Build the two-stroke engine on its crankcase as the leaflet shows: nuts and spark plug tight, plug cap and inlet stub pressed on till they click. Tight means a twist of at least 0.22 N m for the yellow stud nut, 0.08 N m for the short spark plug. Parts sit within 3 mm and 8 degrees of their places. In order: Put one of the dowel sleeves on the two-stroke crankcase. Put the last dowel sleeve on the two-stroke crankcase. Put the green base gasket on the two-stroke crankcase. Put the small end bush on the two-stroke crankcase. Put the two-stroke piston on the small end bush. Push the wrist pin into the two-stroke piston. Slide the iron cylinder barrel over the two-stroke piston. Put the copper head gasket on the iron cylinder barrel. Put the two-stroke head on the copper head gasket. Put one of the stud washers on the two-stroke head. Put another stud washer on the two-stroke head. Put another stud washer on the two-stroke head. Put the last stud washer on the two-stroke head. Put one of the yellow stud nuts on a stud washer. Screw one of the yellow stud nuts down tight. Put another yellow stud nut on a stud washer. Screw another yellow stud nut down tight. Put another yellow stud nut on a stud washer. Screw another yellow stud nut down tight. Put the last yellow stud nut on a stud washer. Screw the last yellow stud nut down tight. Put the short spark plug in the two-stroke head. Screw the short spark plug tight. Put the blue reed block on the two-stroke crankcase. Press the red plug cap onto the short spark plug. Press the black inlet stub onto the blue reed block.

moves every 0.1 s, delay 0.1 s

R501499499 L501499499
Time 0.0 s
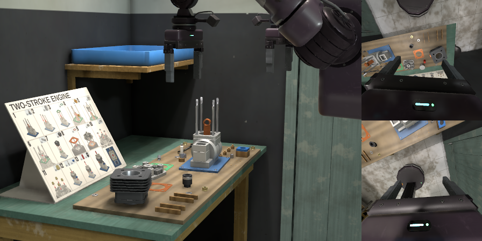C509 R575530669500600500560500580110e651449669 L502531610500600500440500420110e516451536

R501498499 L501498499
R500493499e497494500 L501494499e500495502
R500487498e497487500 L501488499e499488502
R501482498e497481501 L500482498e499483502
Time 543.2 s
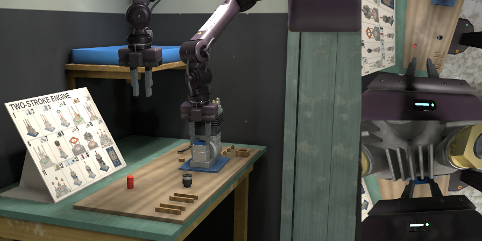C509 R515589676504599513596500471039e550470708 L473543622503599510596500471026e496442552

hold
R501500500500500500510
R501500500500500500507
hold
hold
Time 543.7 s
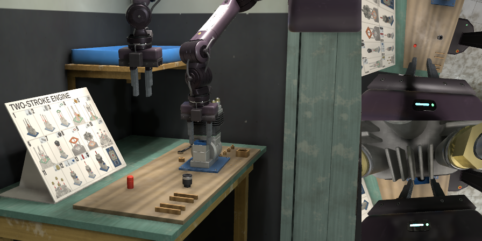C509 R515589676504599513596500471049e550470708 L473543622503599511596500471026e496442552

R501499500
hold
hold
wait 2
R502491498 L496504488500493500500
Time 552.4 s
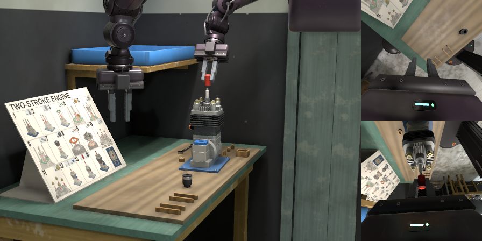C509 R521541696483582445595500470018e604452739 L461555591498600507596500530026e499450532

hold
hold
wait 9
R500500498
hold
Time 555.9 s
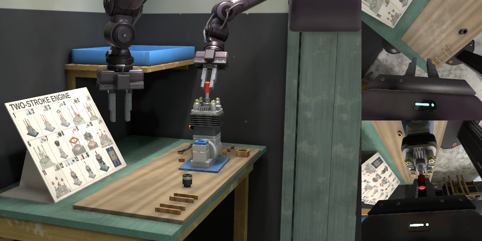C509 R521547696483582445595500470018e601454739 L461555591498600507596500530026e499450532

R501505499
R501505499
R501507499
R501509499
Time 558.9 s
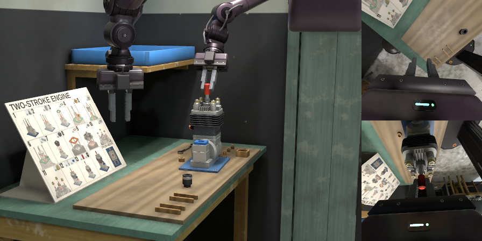C509 R521548696483582445596500470025e601454738 L461555591498600507596500530026e499450532

hold
hold
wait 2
R503491505 L510507507503502501500
R506483511 L520516515505505502504
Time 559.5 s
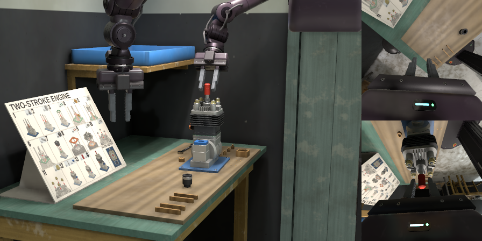C509 R521548696483582445595500470032e601454738 L461555591498600507596500530026e499450532

R507485516502501500500 L529524521506508502500
R509493520505503499500 L534528527507510502508
R512505529510507496500 L536531529508510501500
R517516539515510494500 L537531530509510501503
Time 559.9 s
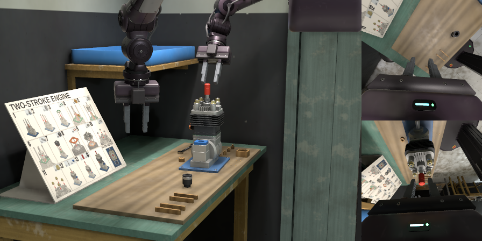C509 R524543703482584449595500468032e606452739 L472565601497599516598500518034e499456532

R520522547518513492500 L538531530509511501500e498521512
R523525552519514490500 L538531530509511501503e498523516
R525525553519514489500 L537531529509510500500e499523516
R526524553519515488500 L535529527509509500500
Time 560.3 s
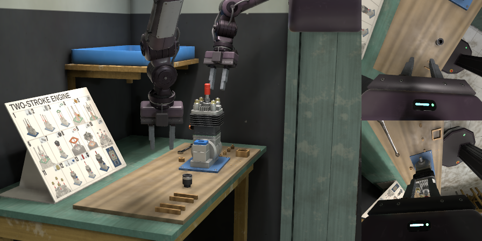C509 R532552723486596474587500451032e610453739 L489580615499596529600500502040e499465537

R526524553519515486500 L530525523507508500500
R526523552518514485500 L524521517506507500500
R524521547516513486500 L514519512504504500500
R522518541514512487500 L508518507502502500500
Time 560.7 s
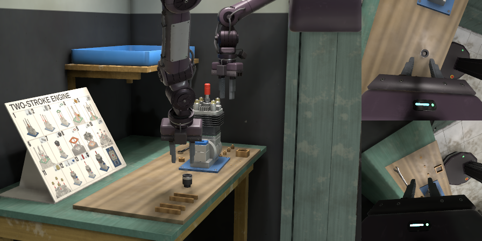C509 R542561745501600500576499435032e604454739 L501590625504592538600500491040e499475543

R518513532511509489500 L503514503
R513509523508507492500e479514496 L501509500
R508504512504504496500 L501504500
hold
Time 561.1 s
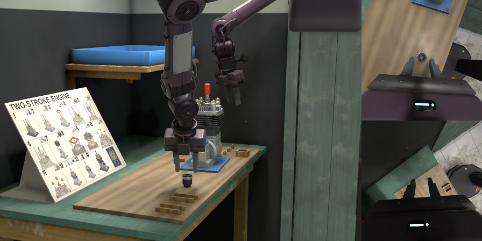C509 R551570763522596517563500422032e594458737 L504598628505591540599500488040e500480547

R501499498501500500500 L501500499
hold
hold
hold
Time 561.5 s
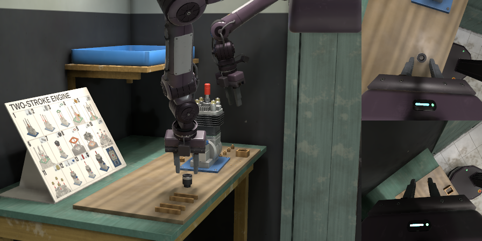C509 R552570764523596518562500422032e594459737 L504599628505591540599500488040e500481547

hold
hold
R501498499
hold
L500499498
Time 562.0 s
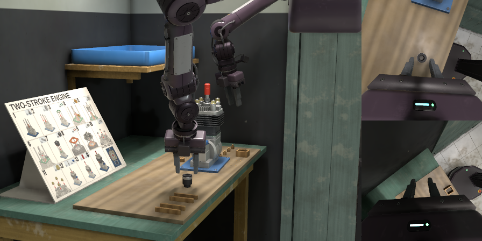C509 R552570764523596518562500422032e594459737 L504599628505591540599500488040e500481547

L499499497
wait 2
L501500499
hold
L501503500
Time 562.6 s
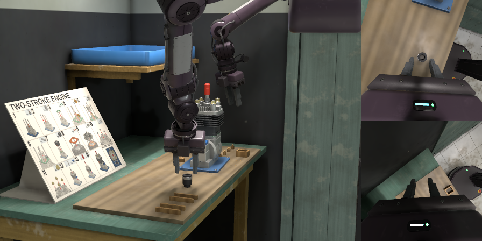C509 R551570764523596518562500422032e594459737 L504599628505591540599500488040e500480547

L502508502
L502511504
L501512504
L501510504
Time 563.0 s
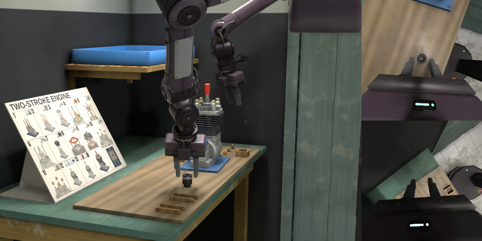C509 R552570764523596518562500422032e594459737 L504601629505591540599500488040e501483549

L502507502
L501503501
hold
hold
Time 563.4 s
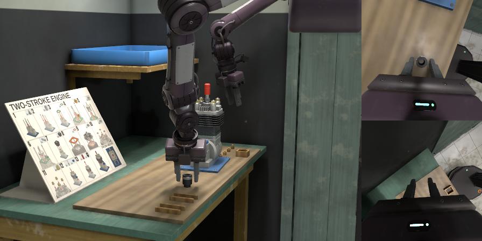C509 R551570764523596518562500422032e594459737 L505605631505591540599500488040e502486551

L500500498500500499476
hold
hold
hold
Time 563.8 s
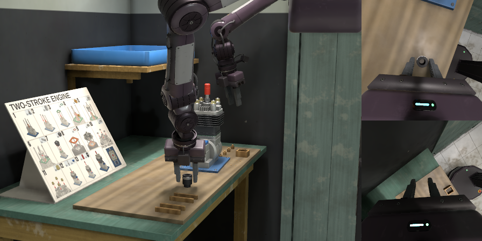C509 R551570764523596518562500422032e594459737 L504606631506591540599499488031e502486552

hold
hold
L501499499
L501499499500500501494
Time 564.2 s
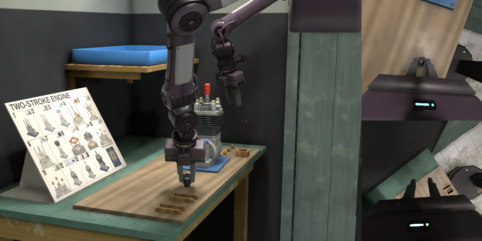C509 R551570764523596518562500422032e594459737 L504606631506591540599499488022e502486552

hold
hold
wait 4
L501490499
L501482500
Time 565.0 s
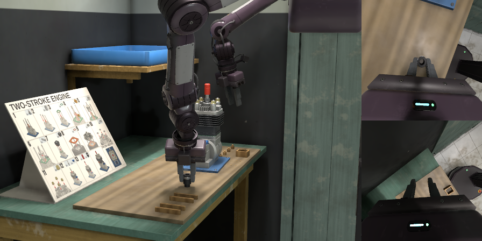C509 R551570764523596518562500422032e594459737 L504606631505591540599500488021e502486552

L503479504
L507480510500499499500
L511480522500497500500
L516479534500496500500
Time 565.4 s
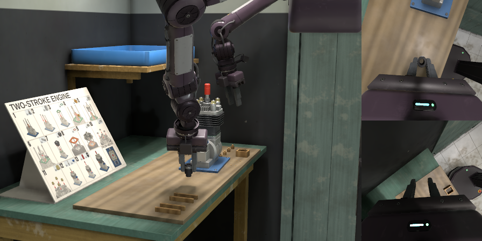C509 R551570764523596518562500422032e594459737 L506597633505591540599500489021e500481550

L520477542500495500500
L522475546500495500500
L523474546500495500500e502498538
L522475544500495500500
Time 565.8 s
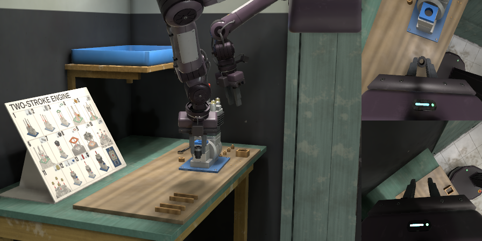C509 R552570764523596518562500422032e594459737 L514588651502591540600500496021e500481561

L520480539501495500500
L517487533501496500500
L509494526500497500500
L501499520
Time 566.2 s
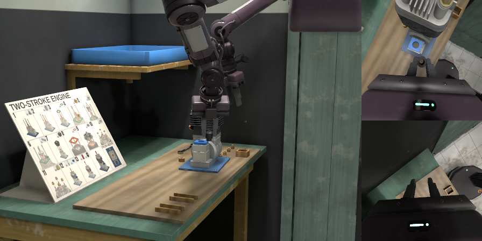C509 R552570764523596518562500422032e593459737 L523579669499591541600499503021e502482576

L495502514
L491503509
L489503506
L489503505501499501500
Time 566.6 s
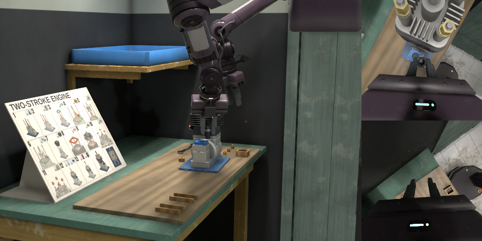C509 R552570764523596518562500422032e593459737 L521580676499591540600499504021e505483583

L492502504
L495501503500500500500
L497500501
L498500500
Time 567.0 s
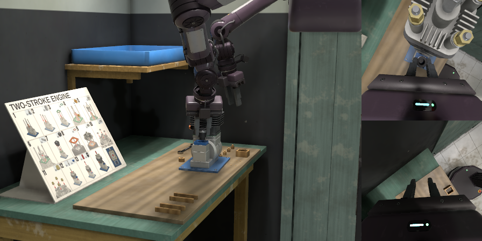C509 R551570764523596518562500422032e593459737 L517581679498591541600500505024e506483585

hold
hold
hold
hold
hold
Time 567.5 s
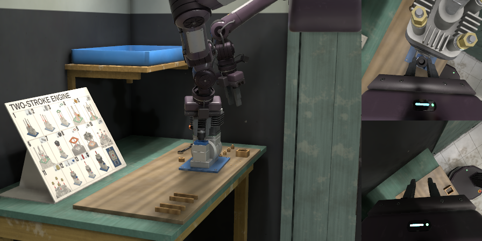C509 R551570764523596518562500422032e593459737 L516582680498591541600500505026e506483585

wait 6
L500501498
L500503498
L501504498
L501504498
L500504498
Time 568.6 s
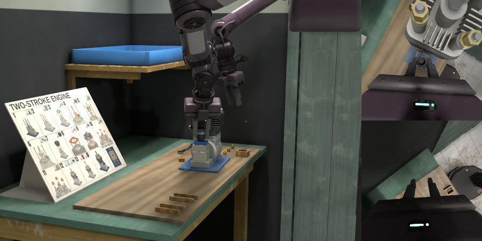C509 R551570764523596518562500422032e593459737 L516583680498591541600500505026e506484585

L500503499
L501502499
hold
hold
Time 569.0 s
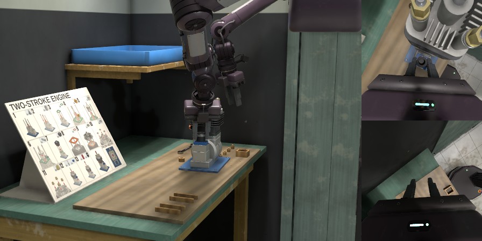C509 R551570764523596518562500422032e593459737 L516585680498591541600500505026e507484585

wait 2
L501502498
L501504498
L501506498
L501508498
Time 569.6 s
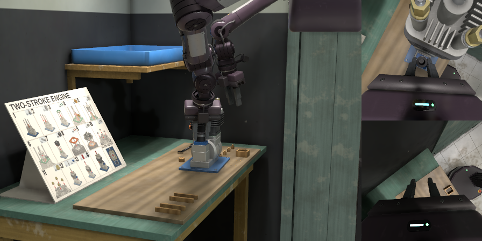C509 R552570764523596518562500422032e593459737 L516585680498591541600500505026e507485585

L501510498499500500500
L501511498
hold
hold
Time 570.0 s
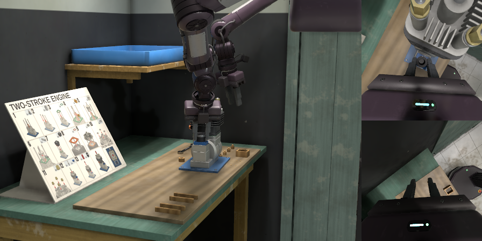C509 R552570764523596518562500422032e593459737 L516585679498591542600500505026e507485585

hold
hold
L501508498
L501504498
L501501498
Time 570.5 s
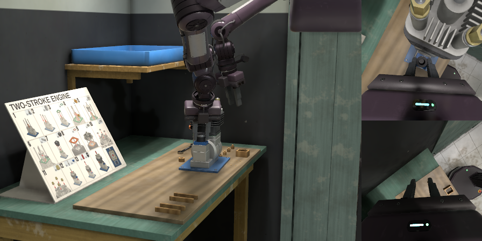C509 R552570764523596518562500422032e593459737 L516585680498591541600500505026e507485585

L501498498
hold
R502497498500500500500 L501498499
hold
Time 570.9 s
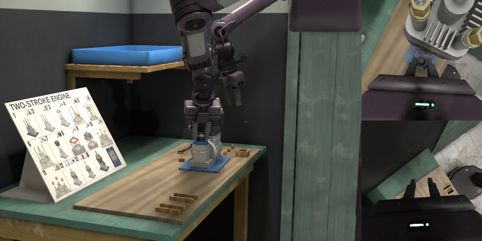C509 R552570764523596518562500422032e593459737 L516585680498591540600500505026e507485585

hold
hold
R500500499
hold
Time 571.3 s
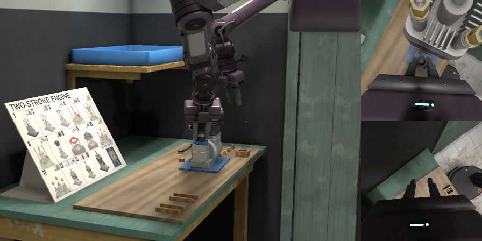C509 R552570764523596518562500422032e594459737 L516585680498591541600500505026e507484585

hold
L501500498
hold
hold
hold
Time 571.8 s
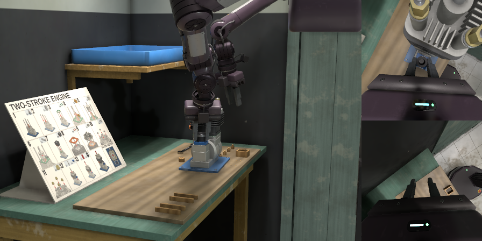C509 R551570764523596518562500422032e593459737 L516585680498591541600500505026e507485585

hold
hold
L500500498500500500510
hold
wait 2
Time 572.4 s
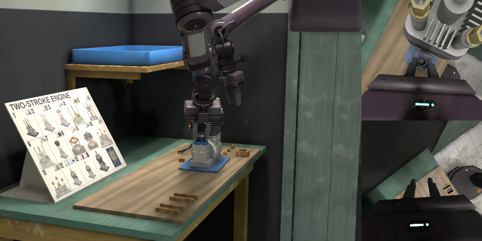C509 R552570764523596518562500422032e593459737 L516585680498591541600500505026e507485585

L501499499
hold
L501499499
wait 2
L502490494
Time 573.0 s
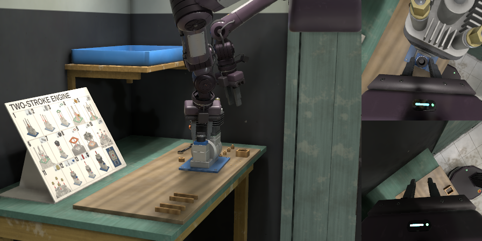C509 R551570764523596518562500422032e593459737 L516585679498591541600500505036e507485585

L504482490
L510481488
L518483486
L521486485
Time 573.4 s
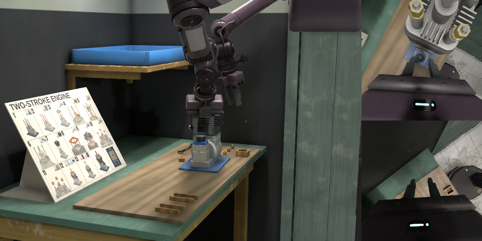C509 R551570764523596518562500422032e593459737 L518579676498591541600500505036e504482582

L518489484
L510493479499500500500
L499495470498500500500
L490496458498500500500
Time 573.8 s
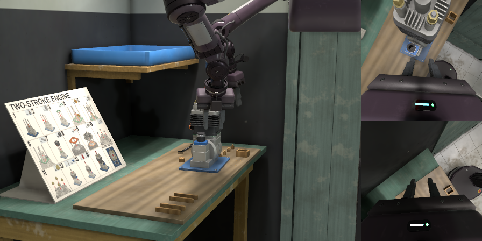C509 R552570764523596518562500422032e593459737 L525574670498591541600500505036e501480576

L485496449497500500500
L484496444497500500500
L484496443496500499500
L484496443496500499500e499482457
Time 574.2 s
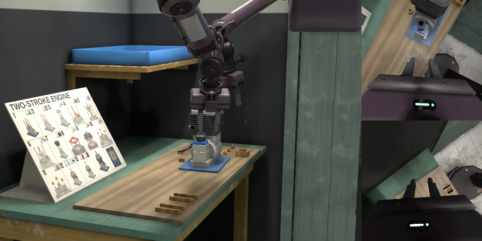C509 R551570764523596518562500422032e593459737 L519573648498593536600500505036e498475558

L484496444497501500500
L485496449497501500500
L487497455497500500500
L490498463497500500500
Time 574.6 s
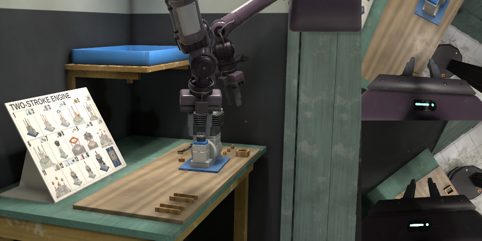C509 R552570764523596518562500422032e593459737 L512571624498595532600500505036e499468537

L493498472
L496499485
L499499495
hold
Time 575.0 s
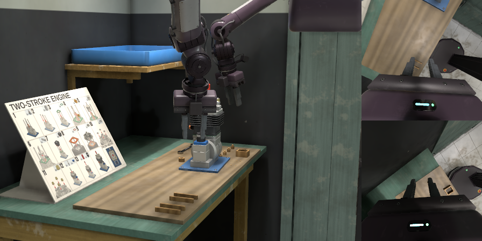C509 R552570764523596518562500422032e593459737 L508570612499596529600500504036e502465527

hold
hold
hold
hold
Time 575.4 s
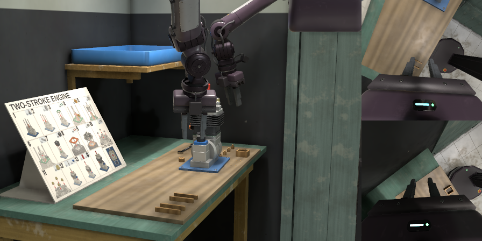C509 R551570764523596518562500422032e593459737 L508570612499596529600500504036e502465527

hold
hold
hold
hold
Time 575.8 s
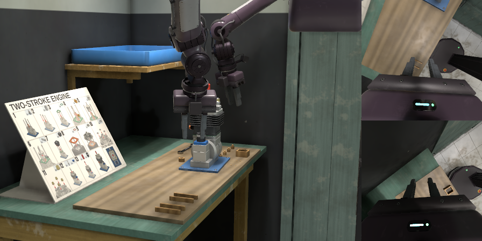C509 R551570764523596518562500422032e593459737 L508570612499596529600500504036e502465527

hold
hold
hold
hold
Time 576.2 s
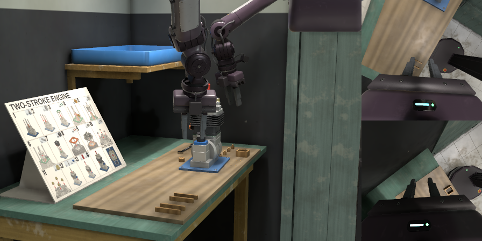C509 R551570764523596518562500422032e593459737 L508570612499596529600500505036e502465527

done
